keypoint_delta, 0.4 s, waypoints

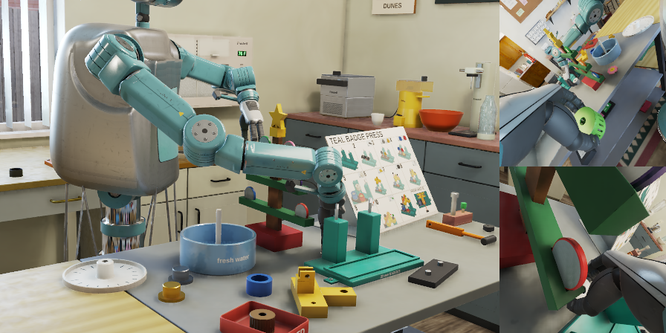R 207 466 1467, -1 99 -12, 39 11 91, 39, tips 15 18 124, 21 71 125, 4 72 126. L 11 295 1842, 0 100 0, -41 0 91, 50, tips 15 -14 124, 21 -78 125, 4 -78 125. Base. Camera 488, 1 19 98, 100 -3 0

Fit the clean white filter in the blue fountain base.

R500497500506503514494499486t500510498i499493499m500494498 L500500500506500486494500513t501483498i500511499m500505499 B500500500
